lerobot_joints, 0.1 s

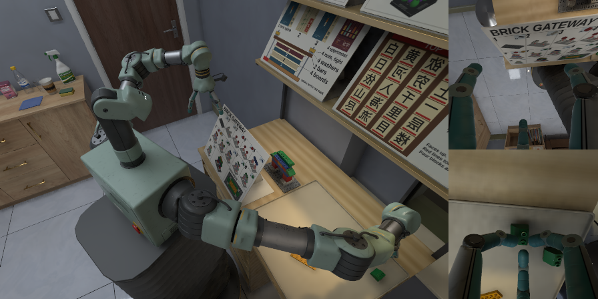R joints 72 67 -93 55 -108 83 -77, 455 -627 26, 0 0 -100, -76 -65 0, 20, tips 0 -18 133, 15 9 133, -15 9 133. L joints 112 37 -93 99 -112 120 -68, 483 180 336, 0 0 -100, 0 -100 0, 142, tips 0 82 147, 71 -41 147, -71 -41 147. Torso joints 368. Base. Camera -127 -508 944, 51 51 -70, 65 -76 -8
{"right_j1.pos": 72.2, "right_j2.pos": 66.8, "right_j3.pos": -93.5, "right_j4.pos": 55.0, "right_j5.pos": -107.8, "right_j6.pos": 82.8, "right_j7.pos": -77.2, "right_grip.pos": 14, "right_thumb_x.pos": 0.0, "right_thumb_y.pos": -17.7, "right_thumb_z.pos": 132.6, "right_index_x.pos": 15.4, "right_index_y.pos": 9.1, "right_index_z.pos": 132.9, "right_middle_x.pos": -15.4, "right_middle_y.pos": 9.1, "right_middle_z.pos": 132.6, "left_j1.pos": 112.3, "left_j2.pos": 37.1, "left_j3.pos": -93.0, "left_j4.pos": 99.0, "left_j5.pos": -112.0, "left_j6.pos": 120.4, "left_j7.pos": -68.4, "left_grip.pos": 100, "left_thumb_x.pos": 0.0, "left_thumb_y.pos": 82.0, "left_thumb_z.pos": 146.6, "left_index_x.pos": 71.1, "left_index_y.pos": -41.1, "left_index_z.pos": 146.5, "left_middle_x.pos": -71.1, "left_middle_y.pos": -41.1, "left_middle_z.pos": 146.5, "t1.pos": 368.2, "forward.pos": 0.0, "left.pos": 0.0, "turn_left.pos": 0.0}

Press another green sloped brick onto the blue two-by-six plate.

{"right_j1.pos": 71.9, "right_j2.pos": 66.7, "right_j3.pos": -93.4, "right_j4.pos": 54.8, "right_j5.pos": -107.6, "right_j6.pos": 82.4, "right_j7.pos": -77.2, "right_grip.pos": 14, "right_thumb_x.pos": 0.0, "right_thumb_y.pos": -17.7, "right_thumb_z.pos": 133.1, "right_index_x.pos": 15.5, "right_index_y.pos": 9.2, "right_index_z.pos": 132.9, "right_middle_x.pos": -15.4, "right_middle_y.pos": 9.2, "right_middle_z.pos": 132.5, "left_j1.pos": 112.3, "left_j2.pos": 37.1, "left_j3.pos": -93.0, "left_j4.pos": 99.0, "left_j5.pos": -112.0, "left_j6.pos": 120.4, "left_j7.pos": -68.4, "left_grip.pos": 100, "left_thumb_x.pos": 0.0, "left_thumb_y.pos": 82.0, "left_thumb_z.pos": 146.6, "left_index_x.pos": 71.1, "left_index_y.pos": -41.1, "left_index_z.pos": 146.5, "left_middle_x.pos": -71.1, "left_middle_y.pos": -41.1, "left_middle_z.pos": 146.5, "t1.pos": 368.2, "forward.pos": 0.0, "left.pos": -0.1, "turn_left.pos": 0.0}
